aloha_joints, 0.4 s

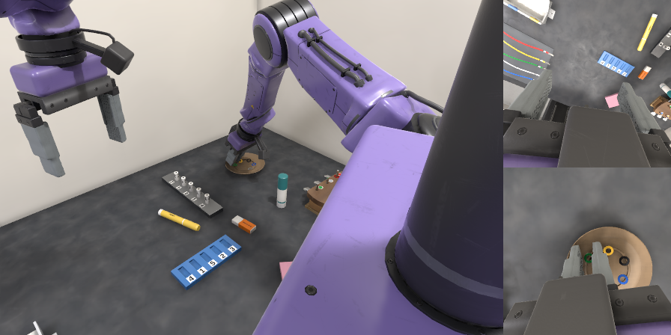R joints 120 23 -31 82 79 -29 -73, 549 -581 29, 45 -11 -88, -24 -97 0, 17. L joints 137 -10 57 61 3 -104 86, 482 -92 333, 0 0 -100, 0 -100 0, 94. Torso joints 780. Base. Camera 90 146 560, 40 -73 -55, -88 -48 0
[2.394, -0.178, 0.990, 1.067, 0.045, -1.809, 1.507, 1.00, 2.095, 0.402, -0.534, 1.427, 1.380, -0.501, -1.281, 0.18, 0.780, 0.000, 0.000, 0.000]

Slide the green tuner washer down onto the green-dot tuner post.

[2.394, -0.178, 0.990, 1.067, 0.045, -1.809, 1.507, 1.00, 2.082, 0.411, -0.524, 1.414, 1.380, -0.500, -1.292, 0.19, 0.780, 0.000, 0.000, 0.000]
